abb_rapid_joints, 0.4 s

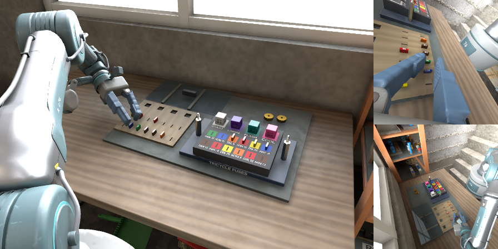R joints -36 73 54 -27 112 -35, 519 233 51, -39 -81 -44, -92 35 18, 24. Torso joints 144. Base. Camera -29 -254 559, 71 37 -60, 44 -89 -4
MoveAbsJ [-36.4,72.6,53.6,-26.6,112.1,-35.5], vmax, fine, tool0;
g_MoveTo 23.5;
Set_torso [144.2];
Set_base [0.0,0.0,0.0];

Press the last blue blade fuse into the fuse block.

MoveAbsJ [-36.4,71.0,54.2,-26.7,113.0,-36.0], vmax, fine, tool0;
Set_base [0.0,-0.2,0.0];
